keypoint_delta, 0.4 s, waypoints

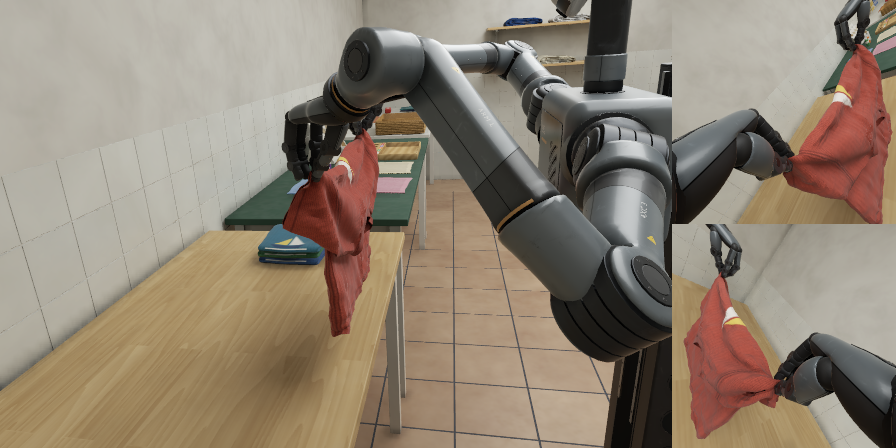R 44 164 1112, -27 95 -13, -83 -30 -46, 0, tips 16 41 124, 24 55 125, 6 53 125, -13 47 121. L -43 163 727, -22 95 24, 60 32 -73, 0, tips 15 -41 124, 24 -52 125, 6 -53 125, -13 -48 121. Base. Camera 586, -2 33 94, 100 7 0

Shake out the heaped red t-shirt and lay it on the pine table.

R515526491535504513536510509t506536480i498479490m500487493r500501500 L519526506525506476527512479t508462480i498524488m500512493r500500500 B500500500
